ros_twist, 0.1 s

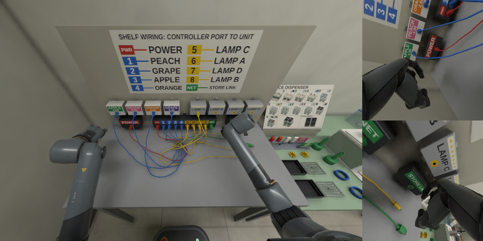R 584 -385 100, -1 -49 -87, 94 -31 17, 16, tips 18 24 107, 26 68 109, 6 43 75, -13 40 67. L 497 402 141, 29 52 -81, -95 25 -18, 16, tips 17 -24 108, 26 -68 109, 6 -44 75, -13 -40 66. Base. Camera 132 -2 621, 71 -2 -70, -3 -100 0

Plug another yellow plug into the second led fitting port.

right_twist: {linear: {x: -0.012, y: 0.008, z: -0.075}, angular: {x: -0.60, y: 0.27, z: 0.12}}
right_gripper: {position: 0.016}
right_thumb: {thumb_x: 0.000, thumb_y: 0.000, thumb_z: 0.000}
right_index: {index_x: 0.000, index_y: 0.000, index_z: 0.000}
right_middle: {middle_x: 0.000, middle_y: 0.000, middle_z: 0.000}
right_ring: {ring_x: 0.000, ring_y: 0.000, ring_z: 0.000}
left_twist: {linear: {x: 0.000, y: 0.000, z: 0.000}, angular: {x: 0.00, y: 0.00, z: 0.00}}
left_gripper: {position: 0.016}
left_thumb: {thumb_x: 0.000, thumb_y: 0.000, thumb_z: 0.000}
left_index: {index_x: 0.000, index_y: 0.000, index_z: 0.000}
left_middle: {middle_x: 0.000, middle_y: 0.000, middle_z: 0.000}
left_ring: {ring_x: 0.000, ring_y: 0.000, ring_z: 0.000}
cmd_vel: {linear: {x: 0.000, y: 0.000}, angular: {z: 0.00}}
